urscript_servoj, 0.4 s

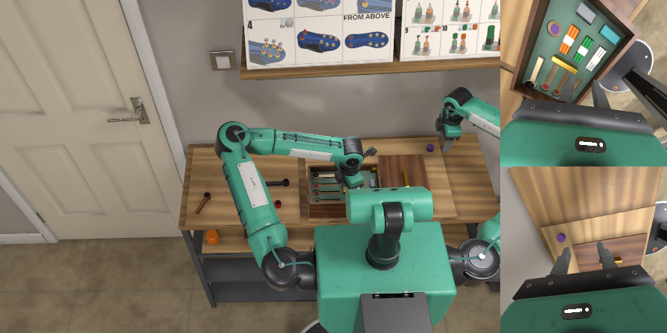R joints 102 51 -104 92 -83 85 -50, 633 -332 156, 0 0 -100, -100 2 0, 53. L joints 107 22 -107 116 100 -74 22, 459 25 143, 0 0 -100, -92 -38 0, 34. Torso joints 588. Base. Camera -534 214 1637, 59 8 -80, 1 -100 -9
servoj([1.7776, 0.8924, -1.8191, 1.6008, -1.4432, 1.4796, -0.8657]) # right
rq_move(132) # right
servoj([1.8702, 0.3839, -1.8738, 2.0200, 1.7394, -1.2881, 0.3902]) # left
rq_move(176) # left
set_torso([0.588])
set_base([0.000, 0.000, 0.0000])

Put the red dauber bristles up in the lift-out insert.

servoj([1.7790, 0.8928, -1.8187, 1.6005, -1.4424, 1.4814, -0.8664]) # right
servoj([1.9155, 0.5091, -1.9360, 2.0782, 1.7434, -1.2657, 0.8199]) # left
set_torso([0.587])
